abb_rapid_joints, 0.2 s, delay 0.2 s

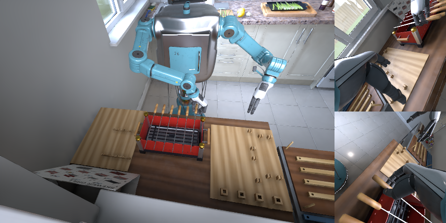R joints 90 1 -103 83 85 -54 -2, 413 95 167, 2 -26 -96, 9 96 -26, 10, tips 15 35 124, 21 59 125, 4 60 125. L joints -8 50 27 122 68 -81 -13, 382 401 218, 0 0 -100, -91 42 0, 96, tips 15 13 123, 21 -104 125, 4 -106 125. Torso joints 349. Base. Camera 1058 88 921, -63 -16 -76, -16 98 -8
T_ROB_R: MoveAbsJ [89.8,1.2,-103.3,83.0,84.6,-54.1,-2.3], vmax, fine, tool0;
T_ROB_R: g_MoveTo 10.0;
T_ROB_R: Set_thumb [15.3,34.6,124.0];
T_ROB_R: Set_index [20.9,58.8,125.1];
T_ROB_R: Set_middle [4.2,60.3,125.1];
T_ROB_L: MoveAbsJ [-7.6,49.5,26.8,121.9,67.5,-80.6,-13.4], vmax, fine, tool0;
T_ROB_L: g_MoveTo 96.0;
T_ROB_L: Set_thumb [14.8,12.7,122.8];
T_ROB_L: Set_index [21.2,-104.5,124.6];
T_ROB_L: Set_middle [3.6,-106.3,125.3];
Set_torso [349.1];
Set_base [0.0,0.0,0.0];

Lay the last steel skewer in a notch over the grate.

T_ROB_R: MoveAbsJ [88.5,1.3,-103.9,82.1,83.9,-53.0,-4.6], vmax, fine, tool0;
T_ROB_R: g_MoveTo 0.0;
T_ROB_R: Set_thumb [17.8,56.4,115.1];
T_ROB_R: Set_index [20.1,44.7,119.7];
T_ROB_R: Set_middle [4.5,51.7,121.2];
T_ROB_L: Set_thumb [14.8,12.9,123.1];
T_ROB_L: Set_index [21.8,-106.4,123.7];
T_ROB_L: Set_middle [4.4,-106.4,124.5];
Set_base [0.0,-0.1,0.0];
